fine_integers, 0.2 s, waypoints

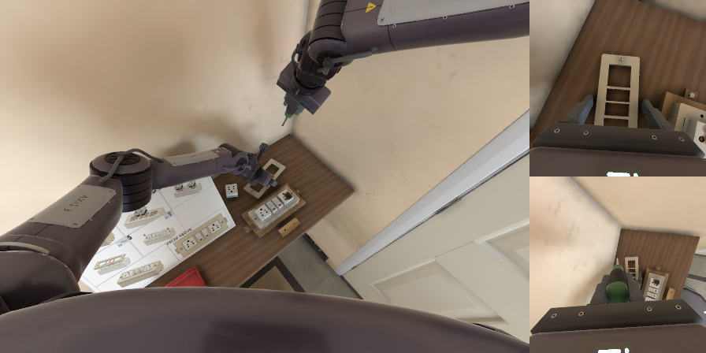R 620 -36 368, 43 14 -89, -47 -80 -36, 29. L 619 40 16, 40 -26 -88, -55 -84 0, 88. Base. Head 4 57. Camera 129 5 774, 55 4 -84, 7 -100 0
62045,-3600,36841,-26953,8179,-5569,2875,61887,4044,1582,27955,-8333,7091,8846,0,0,0,696,9874

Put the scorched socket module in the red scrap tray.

62026,-3589,36881,-26945,8178,-5577,0,61835,4014,2359,27959,-8332,7124,8846,-3,-2,-2,690,9873
